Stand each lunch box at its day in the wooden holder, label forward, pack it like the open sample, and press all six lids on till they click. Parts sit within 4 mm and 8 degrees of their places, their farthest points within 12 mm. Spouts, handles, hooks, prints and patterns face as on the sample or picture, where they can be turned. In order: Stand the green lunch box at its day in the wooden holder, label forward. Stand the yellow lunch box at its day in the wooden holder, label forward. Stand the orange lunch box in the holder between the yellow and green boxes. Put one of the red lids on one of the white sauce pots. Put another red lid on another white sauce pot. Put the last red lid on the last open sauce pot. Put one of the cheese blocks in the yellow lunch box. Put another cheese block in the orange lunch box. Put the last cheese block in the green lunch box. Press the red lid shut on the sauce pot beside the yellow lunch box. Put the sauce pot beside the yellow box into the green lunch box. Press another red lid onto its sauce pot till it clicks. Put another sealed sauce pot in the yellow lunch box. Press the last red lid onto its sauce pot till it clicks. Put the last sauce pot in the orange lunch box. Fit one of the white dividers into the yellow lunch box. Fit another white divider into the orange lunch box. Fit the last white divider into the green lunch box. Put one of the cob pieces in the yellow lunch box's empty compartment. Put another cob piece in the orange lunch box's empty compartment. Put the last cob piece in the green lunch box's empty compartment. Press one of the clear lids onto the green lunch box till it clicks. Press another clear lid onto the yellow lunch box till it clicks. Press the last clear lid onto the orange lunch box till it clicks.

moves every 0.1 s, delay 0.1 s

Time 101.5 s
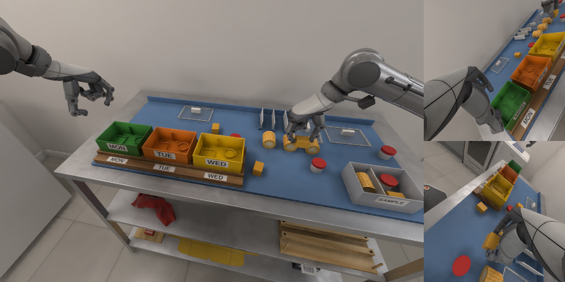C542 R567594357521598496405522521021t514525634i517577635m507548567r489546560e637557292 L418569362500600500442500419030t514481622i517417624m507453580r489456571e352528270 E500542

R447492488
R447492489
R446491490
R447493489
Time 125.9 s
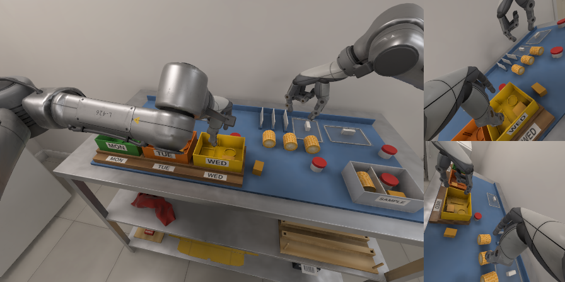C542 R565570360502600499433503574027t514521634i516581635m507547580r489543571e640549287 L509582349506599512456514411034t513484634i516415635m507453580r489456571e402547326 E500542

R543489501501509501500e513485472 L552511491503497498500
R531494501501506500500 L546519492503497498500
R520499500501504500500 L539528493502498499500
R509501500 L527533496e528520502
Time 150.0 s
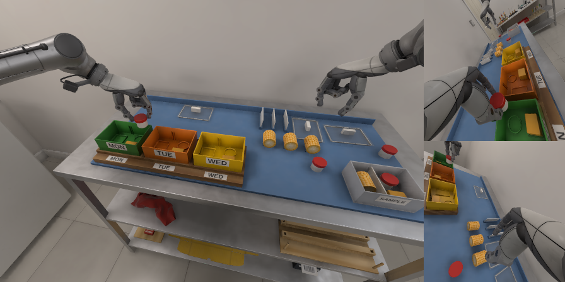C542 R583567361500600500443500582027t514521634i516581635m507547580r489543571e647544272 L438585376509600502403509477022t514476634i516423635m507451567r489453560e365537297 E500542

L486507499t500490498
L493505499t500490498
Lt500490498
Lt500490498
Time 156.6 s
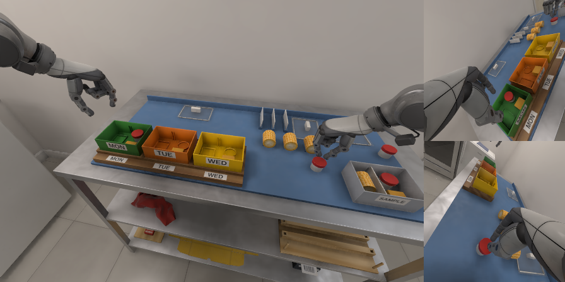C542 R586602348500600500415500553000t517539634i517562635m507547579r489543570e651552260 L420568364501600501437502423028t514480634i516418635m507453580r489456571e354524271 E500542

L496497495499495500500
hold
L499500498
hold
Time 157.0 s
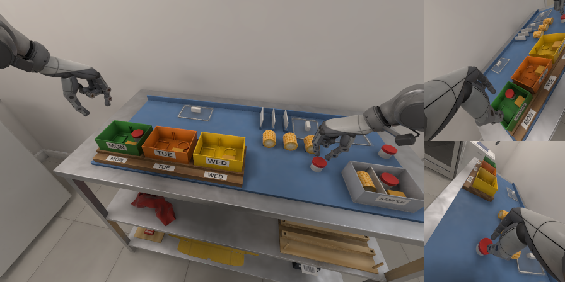C542 R586602348500600500415500553004t516536634i517565635m507547580r489544571e651552260 L418567362501600500442501418028t514480634i516418635m507453580r489456571e353523269 E500542

hold
hold
hold
R500499499
R501499499
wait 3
R500503499500499500500
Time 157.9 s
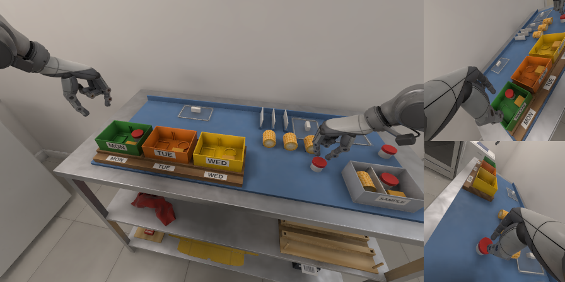C542 R586601348500600500415500553004t516536634i517565635m507547580r489544571e651552260 L418567362501600500442500419028t514480634i516418635m507453580r489456571e353523269 E500542

R500507498
R500508498
R499506499
R499505499
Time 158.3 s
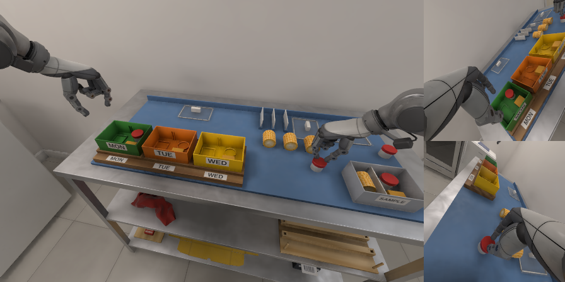C542 R586604348500600500415500553004t516536634i517565635m507547580r489544571e651554260 L418567362501600500442500419028t514480634i516418635m507453580r489456571e353523269 E500542

R500504499
R500506499
R500508499i499501500
R501511499
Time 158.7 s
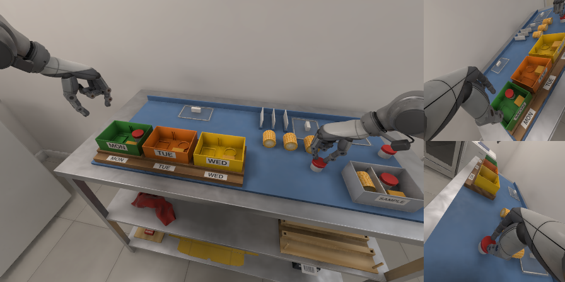C542 R586605348500600501415500553004t516535634i517564635m507547580r489544571e652555261 L418567362501600500442501419028t514480634i516418635m507453580r489456571e353523269 E500542

R501512499
R501515499
R501517499t500505499i500497499
Rt501513497i502490497m500500497r500500497
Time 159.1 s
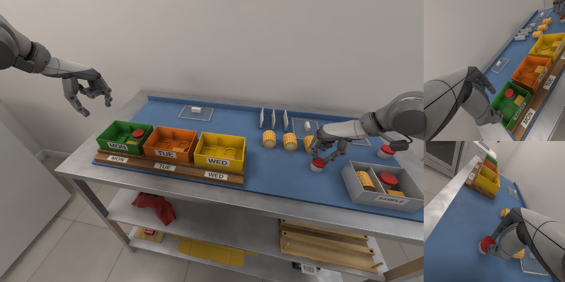C542 R586606349501600501415500553004t516535634i517564635m507547580r489544571e652555262 L418568363501600500442501419028t514480634i516418635m507453580r489456571e354523270 E500542

Rt502520493i503483493
R501517499t503525491i504480492m500500496r500500497
Rt502521493i502490496m500500497r500500497
Rt501519493i500494497m500500497r500500497
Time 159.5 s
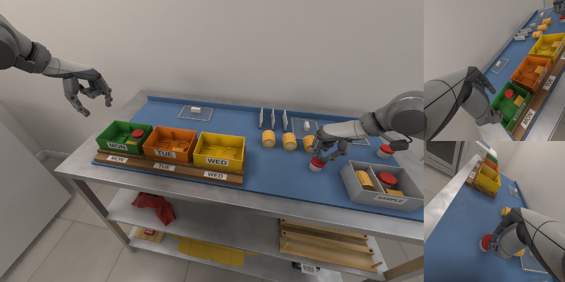C542 R587606349502600500415501553000t517540632i521551630m507548576r489544568e651555262 L418568363501600500442501419028t514480634i516418635m507453580r489456571e353523271 E500542

Rt499495502i497515505m500500505r500500504
R497515500t499493502i497516505
R498510500t499492502m500499504
R499505499t499494502i498509502m500500501
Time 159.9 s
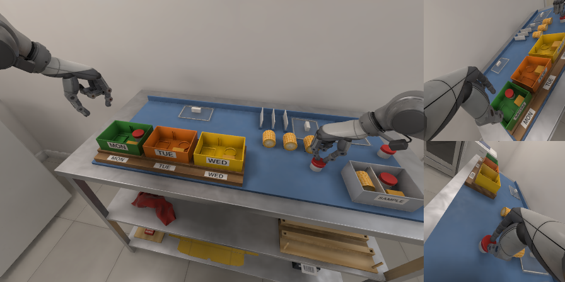C542 R586606349502600500415501553001t516536633i518560633m507547580r489544571e652555262 L418568363501600500442501419028t514480634i516418635m507453580r489456571e354523271 E500542

R500500499t499495502i498510502
R501496498t499493502i498511502
R501495498500500500500t498490501i498513501
R500496498500500499500t499491500i500509500
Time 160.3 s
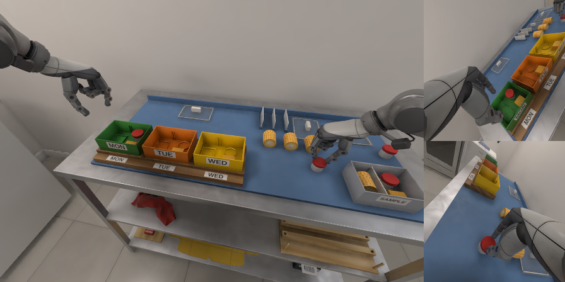C542 R586605348501600500415501553013t515530635i516571636m507547581r489544571e651554260 L418567362501600500442500419028t514480634i516418635m507453580r489456571e353523269 E500542

R499498499500500498500t499493499i500507500
R500498499499500498500t499493499i500507500
R500498499499500498500t499492499i500508500
R500499499499500498500
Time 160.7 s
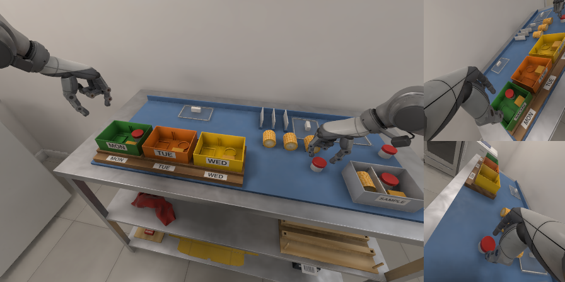C542 R586604348503600498415504553028t514520634i516581636m507547581r489544571e651554261 L418567362501600500442501419028t514480634i516418635m507453580r489456571e353523269 E500542

R499499499
R499499499499500499500t500499500
R500499499499500499500
R500499499499500498500
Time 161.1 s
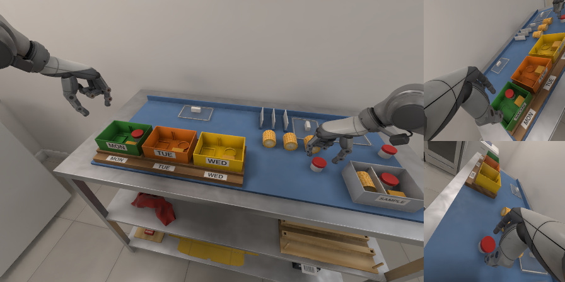C542 R586604347505600497415506553035t513515634i516586636m507547581r489544571e651554263 L418567362501600500442500419028t514480634i516418635m507453580r489456571e353523269 E500542

hold
R500499499499500499500
hold
hold
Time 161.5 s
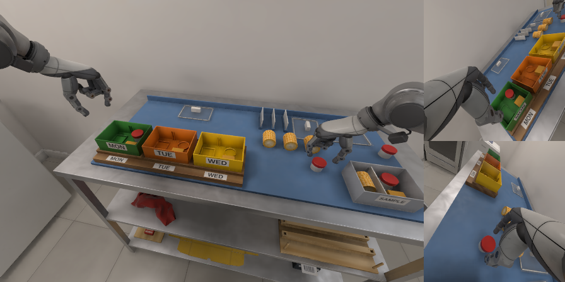C542 R586604347507600495415509552035t513515634i516586636m507547580r489544571e650554264 L418567362501600500442500419028t514480634i516418635m507453580r489456571e353523269 E500542

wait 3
R499504500
R498509500501501499500
R499511499
R499509499
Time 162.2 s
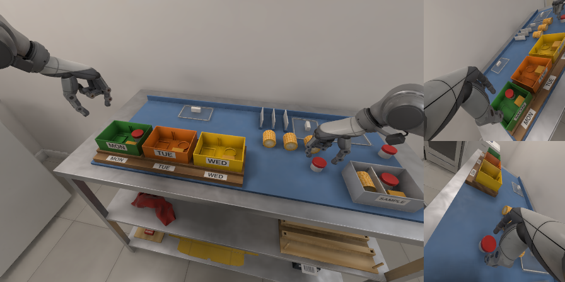C542 R586606348508600496416509553035t513515634i516586636m507547580r489544571e650555264 L418567362501600500442500419028t514480634i516418635m507453580r489456571e353523269 E500542

R500506499
R500504499
R500502499
hold
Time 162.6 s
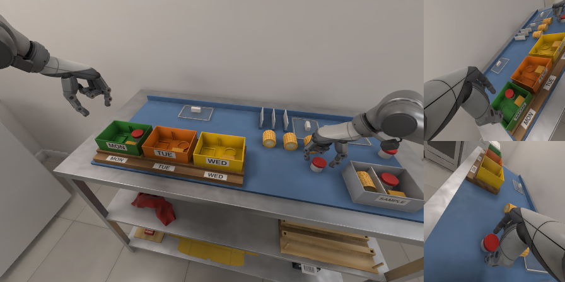C542 R586609348508600496416509553035t513515634i516586636m507547580r489544571e650557264 L418567362501600500442500419028t514480634i516418635m507453580r489456571e353523269 E500542

hold
Rt500503500i500496500
Rt501507500i500493500
Rt501509500i500490500
Rt502510500i500494500
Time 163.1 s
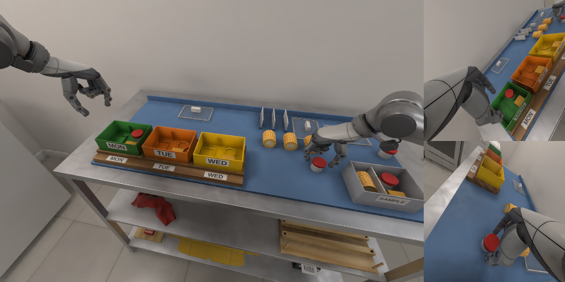C542 R585609348508600496416509553030t513518634i516582636m507547580r489544571e650557264 L418567362501600500442500419028t514480634i516418635m507453580r489456571e353523269 E500542

Rt501508500i500494500
Rt500500499i501495499
Rt500503499i501490498m500500497r500500498
Rt500509498i501487497r500500497
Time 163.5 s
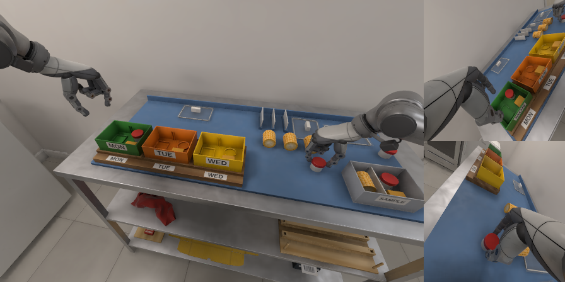C542 R586609348508600496416509553023t514523634i516578636m507547580r489544571e650557264 L418567362501600500442500419028t514480634i516418635m507453580r489456571e353523269 E500542

Rt501511498i501490498m500500496r500500497
Rt501514498i501489498m500500497r500500497
Rt501513498m500500497r500500497
Rt501512498m500500497r500500497
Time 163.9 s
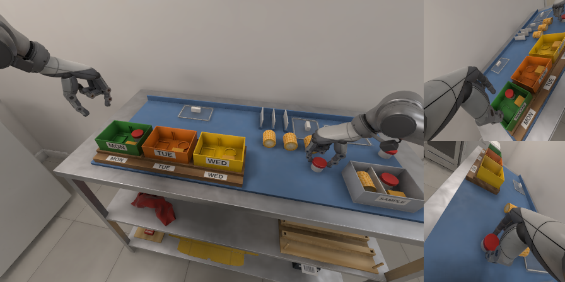C542 R586609348508600496416509553022t514522634i516575635m507547576r489544567e650557264 L418567362501600500442500419028t514480634i516418635m507453580r489456571e353523269 E500542

Rt501512498i502488497m500500497r500501497
R500496499t501512498m500500497r500501497
R499489499t501512498m500500497r500501497
R494482500500498500500t501511498m500500497r500501497
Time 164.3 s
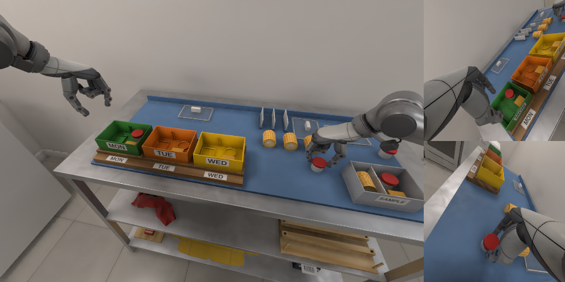C542 R586609348508600496416509553022t514523634i517575635m507547572r489545563e650557264 L418567362501600500442500419028t514480634i516418635m507453580r489456571e353523269 E500542

R487479501500496500500t501511498m500501497
R476480503500492500500t501512498r500501499
R463483505500488500500t501512498
R454486506499485500500t501512498
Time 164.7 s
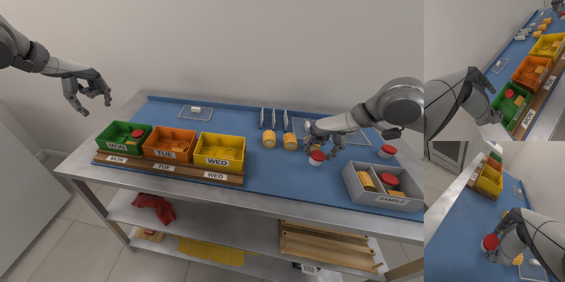C542 R580601349508600497413509548023t514523634i517575635m507548568r489546560e649556269 L418567362501600500442500419028t514480634i516418635m507453580r489456571e353523269 E500542

R451486507499484501500t501512498e476510547
R450485506500484501500e474508545 Le501498502
R451485506501484501500
R452485506500485501500
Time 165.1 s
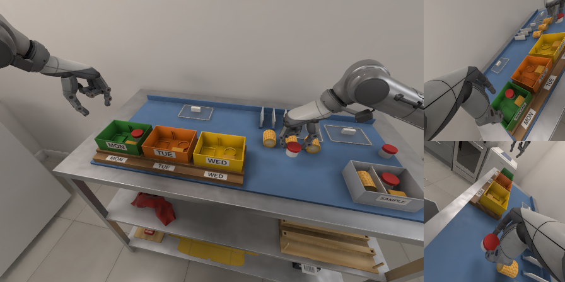C542 R559595352509600498404509526023t514523634i517575635m507548568r489546560e639561288 L418567362501600500442500419028t514480634i516418635m507453580r489456571e353522268 E500542

R452486506500485500500
R451486506500484500500
R451486506500484501500
R453486506501485501500
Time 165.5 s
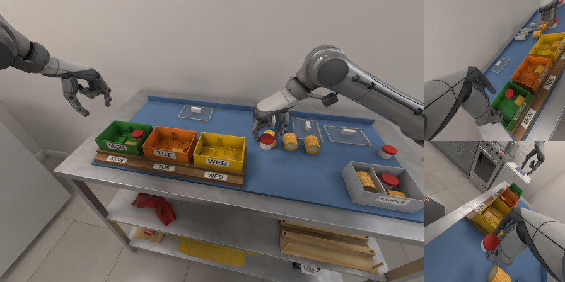C542 R538589355509600500400509502023t514523634i517575635m507548568r489546560e624563306 L418568362501600500442500419028t514480634i516418635m507453580r489456571e353522268 E500542

R456486506501486501500
R464491504500488500500
R475497503500491500500
R486504501501495501500
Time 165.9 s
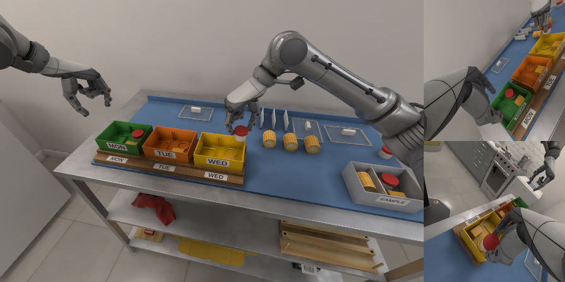C542 R519585358509600501402509481023t514523634i517575635m507548568r489546560e607561320 L418568362501600500442500419028t514480634i516418635m507453580r489456571e354522268 E500542

R494509500501498501500
R498509499
hold
hold
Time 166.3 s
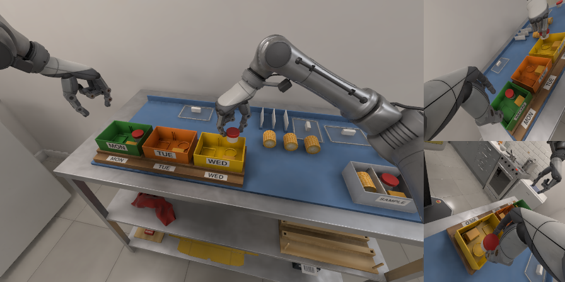C542 R515588359508600502403509477023t514523634i517575635m507548568r489546560e603563322 L418568362501600500442501419028t514480634i516418635m507453580r489456571e353522268 E500542

hold
hold
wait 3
R502499499
hold
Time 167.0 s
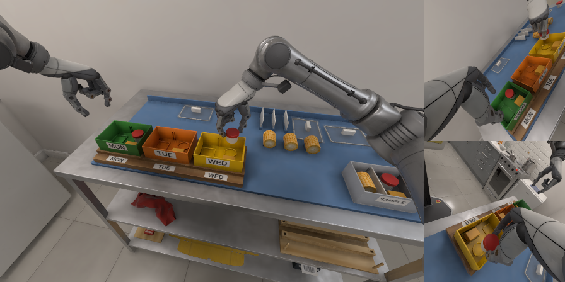C542 R515588359508600502403508477023t514523634i517575635m507548568r489546560e603563321 L418568362501600500442501419028t514480634i516418635m507453580r489456571e353522268 E500542

hold
hold
R501507500
R501515500499500499500
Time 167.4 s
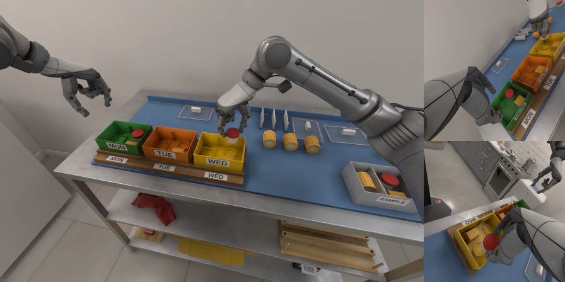C542 R515588359508600502403508477023t514523634i517575635m507548568r489546560e603563321 L418568362501600500442501419028t514480634i516418635m507453580r489456571e354522268 E500542

R501520500
R501521499500500500500
R501519499
R501516499
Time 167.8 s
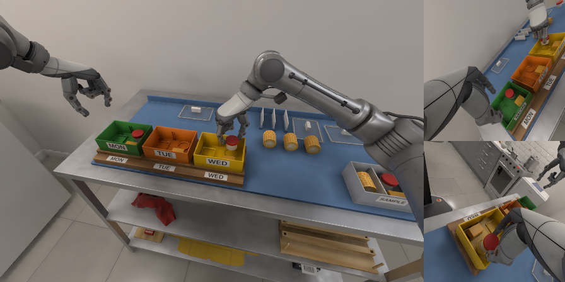C542 R515597359509600501403509477023t514523634i517575635m507548568r489546560e603567321 L418568362501600500442501419028t514480634i516418635m507453580r489456571e354522268 E500542

R501513499
R501510498
R501507498
R501505499
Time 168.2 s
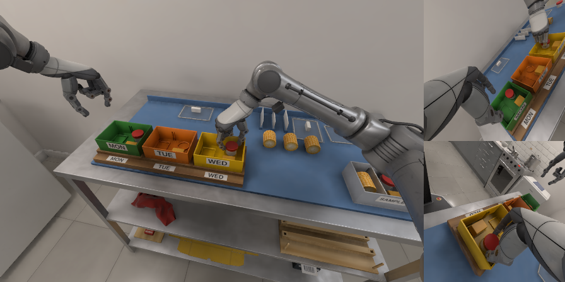C542 R515603359509600501403509477023t514523634i517575635m507548568r489546560e604571319 L418568362501600500442501419028t514480634i516418635m507453580r489456571e354522268 E500542

hold
R501501499
hold
hold
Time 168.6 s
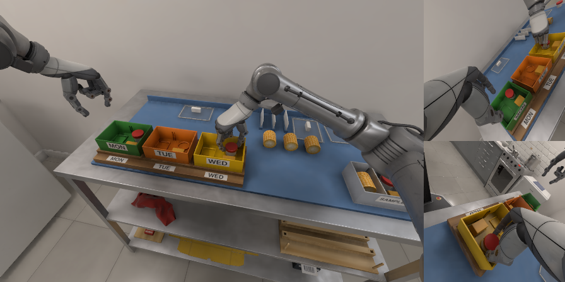C542 R515604359509600502403509477023t514523634i517575635m507548568r489546560e604572319 L418568362501600500442501419028t514480634i516418635m507453580r489456571e354522268 E500542

hold
Rt501506499i500494499
Rt500499500i500499500
Ri500501500
hold
Rt500499500i500501500
